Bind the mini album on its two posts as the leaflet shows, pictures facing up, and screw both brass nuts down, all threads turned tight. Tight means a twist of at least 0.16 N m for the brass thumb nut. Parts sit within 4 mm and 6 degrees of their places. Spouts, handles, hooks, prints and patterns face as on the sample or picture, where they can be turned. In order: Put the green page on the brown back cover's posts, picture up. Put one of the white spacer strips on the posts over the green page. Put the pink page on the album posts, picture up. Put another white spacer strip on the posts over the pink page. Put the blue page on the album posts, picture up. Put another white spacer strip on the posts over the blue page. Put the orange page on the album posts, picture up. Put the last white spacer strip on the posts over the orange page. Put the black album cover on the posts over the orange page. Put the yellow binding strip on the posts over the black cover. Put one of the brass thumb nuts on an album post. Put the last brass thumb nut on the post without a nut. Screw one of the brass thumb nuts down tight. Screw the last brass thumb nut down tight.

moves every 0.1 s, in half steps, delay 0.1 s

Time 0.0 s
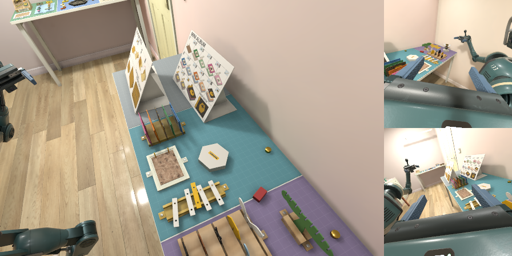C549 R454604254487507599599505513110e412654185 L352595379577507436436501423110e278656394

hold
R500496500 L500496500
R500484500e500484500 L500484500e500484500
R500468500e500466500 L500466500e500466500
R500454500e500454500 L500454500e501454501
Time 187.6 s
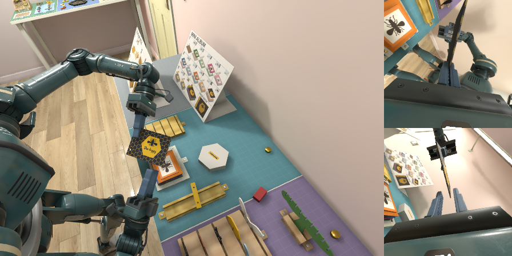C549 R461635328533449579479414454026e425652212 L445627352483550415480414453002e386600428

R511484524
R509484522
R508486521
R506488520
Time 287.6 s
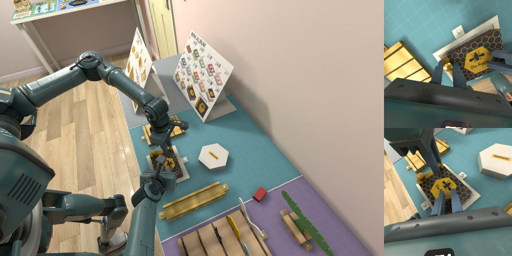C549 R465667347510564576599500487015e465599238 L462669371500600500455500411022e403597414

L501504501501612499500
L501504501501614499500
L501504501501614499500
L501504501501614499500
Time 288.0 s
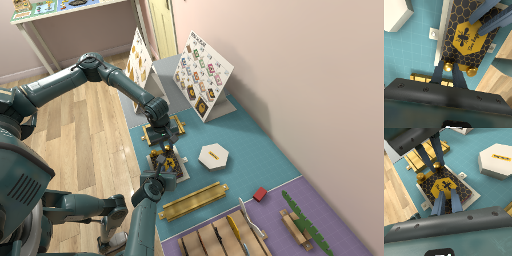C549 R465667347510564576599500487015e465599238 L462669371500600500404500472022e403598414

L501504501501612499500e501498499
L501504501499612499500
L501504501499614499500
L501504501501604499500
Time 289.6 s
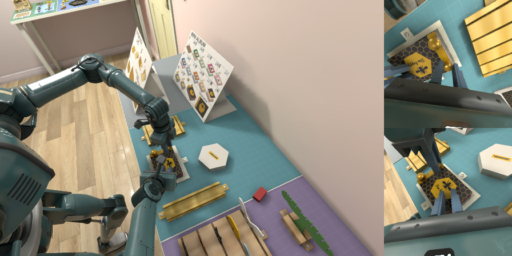C549 R465667347510564577599500487015e465599238 L462669371500600500533500594022e403599414

hold
L500504500500500500510
hold
hold
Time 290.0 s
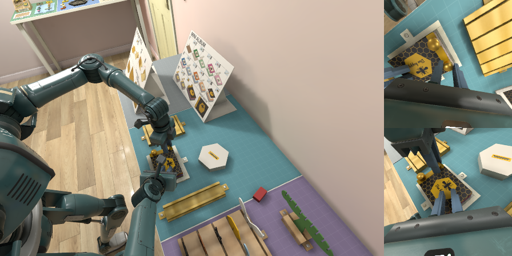C549 R465667347510564577599500487015e465599238 L462669371500600500534500594029e403599414

L501500501
L501500501500498500500
L501498501500486500500
L500496500500466500500
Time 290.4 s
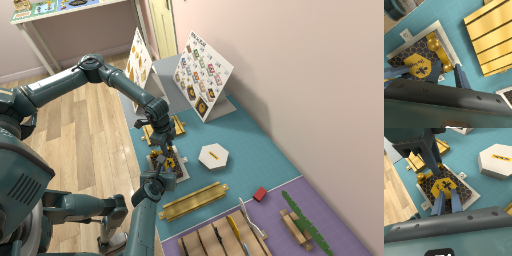C549 R465667347510564577599500487015e465599238 L462669371500600500532500595032e403600414

L500498500500436500500
L500500500499412501500
L500500500499400501500
L501500501499396501500
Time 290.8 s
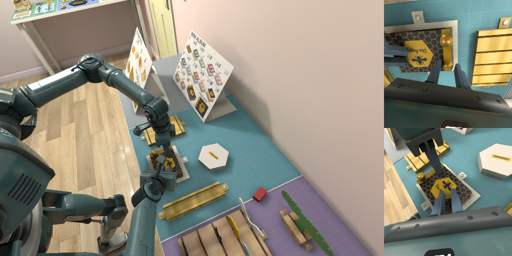C549 R465667347510564577599500487015e465599238 L462668371500600500482500598032e402599415

L501502501500396500500e503492497
L500502500500398503500
L501500499499398501500
L500500500500396500500
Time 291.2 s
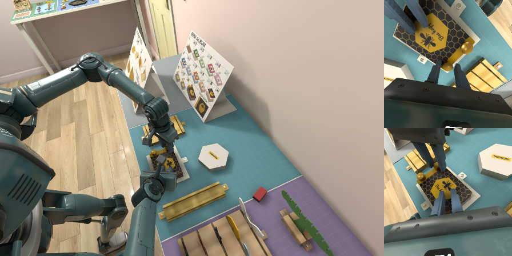C549 R465667347510564577599500487015e465599238 L462668371500600500419500559032e403598414

L500502500500396500500
L500502500499398501500
L501502501499398501500
L501500501499396501500
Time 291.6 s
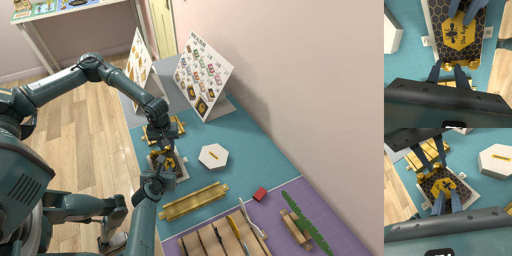C549 R465667347510564577599500487015e465599238 L462669371500600500401500487032e403598414

L500500500500396500500e501492499
L500500500500398500500
L500500500499398501500
L500500500499396501500
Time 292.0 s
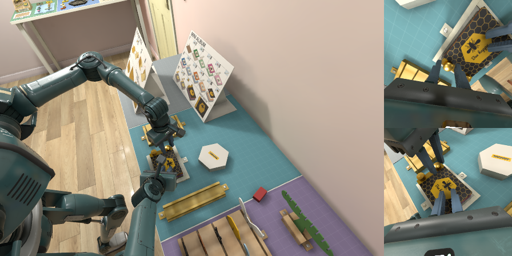C549 R465667347510564577599500487015e465599238 L462669371500600500437500422032e403597414

L500500500499396501500
L501500501500396500500e503492497
L501500501501396501500
L501502499499400501500
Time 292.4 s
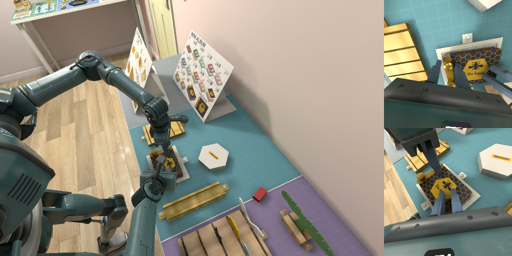C549 R465667347510564577599500487015e465599238 L462668371500600500508500400032e403597414

L501502499499412501500
L500502500500430500500
L500500500500458500500
hold
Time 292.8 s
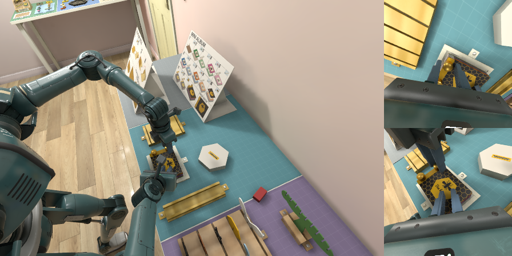C549 R465667347510564577599500487015e465599238 L462669371500600500562500422032e403596414

hold
hold
L501500501500500500486
hold
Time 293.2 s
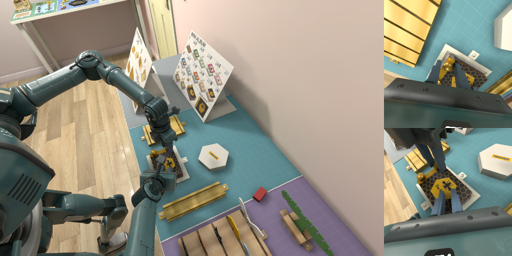C549 R465667347510564577599500487015e465599238 L462668371500600500564500423031e403596414

hold
L500502500501500501493
L500502500501510501500
L500504500500524500500
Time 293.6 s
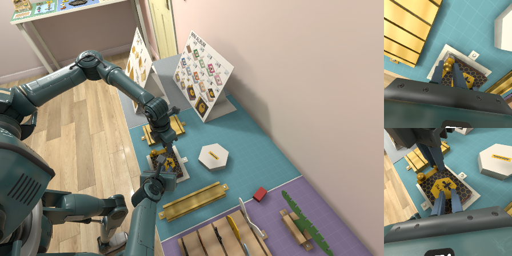C549 R465667347510564577599500487015e465599238 L462668371500600500564500423022e403596414

L500504500500546500500
L500504500500572500500
L500504500500588500500
L500504500500594500500e500502500
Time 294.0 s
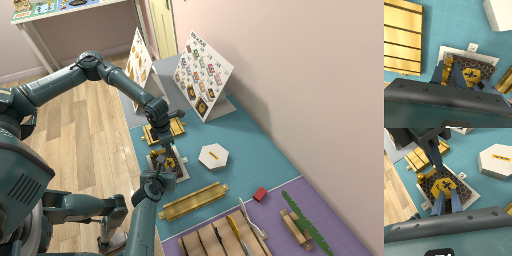C549 R465667347510564577599500487015e465599238 L462668371500600500530500405022e403597414

L500504500500576500500
L500504500500540500504
hold
hold
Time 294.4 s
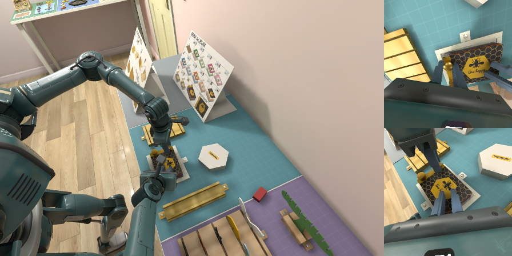C549 R465667347510564577599500487015e465599238 L462669371500600500489500401022e403597414

hold
hold
L500504500500546500500
L500504500500592500500
L500504500500612500500
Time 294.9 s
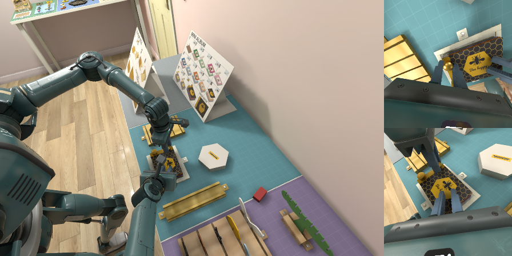C549 R465667347510564577599500487015e465599238 L462669371500600500467500405023e403597414

L501504499500606500500
L500504497500570500500
Le501496499
L499502499
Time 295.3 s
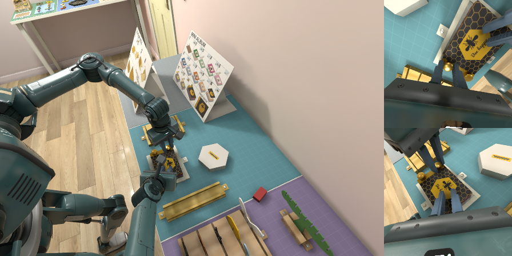C549 R465667347510564577599500487015e465599238 L463669371500600500420500440022e403598414

hold
L499502499500508500500
L499502499500546500500
L499502499500588500500
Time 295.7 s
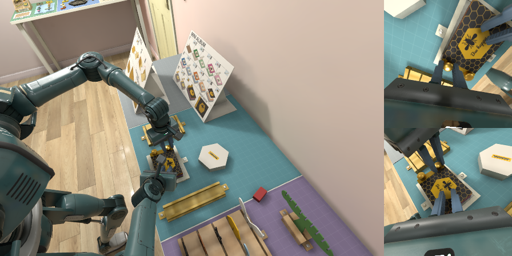C549 R465667347510564577599500487015e465599238 L463669371500600500416501445022e403598414

L499502499500610500500
L497502497500606500500
L497502497500568500500
L497502500499528501500
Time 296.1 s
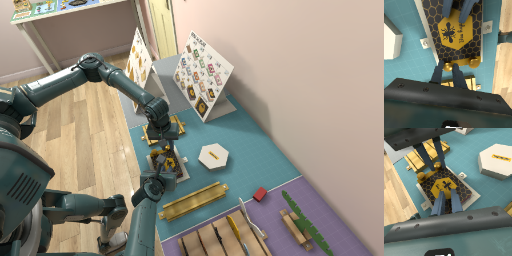C549 R465667347510563577599500487015e465599238 L463669371501600500401501513023e403599414

hold
hold
L499502501501546501500
L499502501503592500500
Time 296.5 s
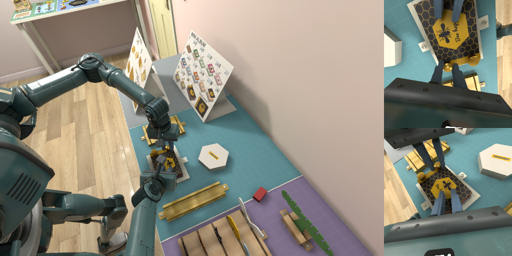C549 R465667347510563577599500487015e465599238 L463669371500600499402500522022e403599414

L497502500501612499500
Re500500506 L497502500500606500500e500496500
L499502501500568500500
L499502501500526500500
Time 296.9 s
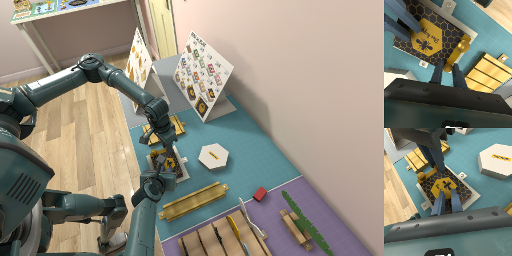C549 R465667347510564577599500487015e465599238 L462669371500600500443500582023e403599414

hold
hold
hold
hold
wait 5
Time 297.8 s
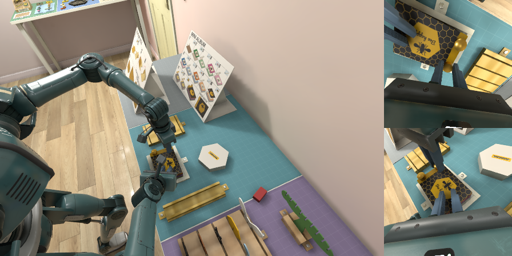C549 R465667347510563577599500487015e465599238 L462669371500600500447500585022e403599414

hold
hold
hold
hold
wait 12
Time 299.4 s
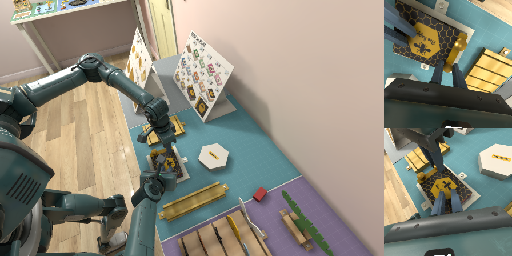C549 R465667347510563577599500487015e465599238 L462669371500600500447500585022e403599414

hold
hold
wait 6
L500502500500538500500
L499502501500570500500
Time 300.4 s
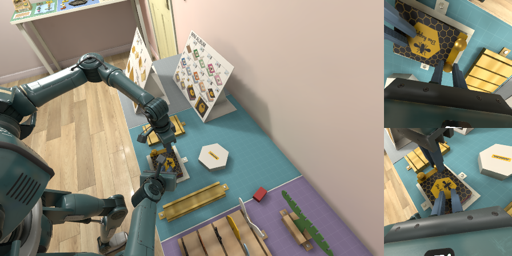C549 R465666347510563577599500487015e465599238 L462669371500600500450500586022e403599414

L500502500500556500500
hold
hold
hold
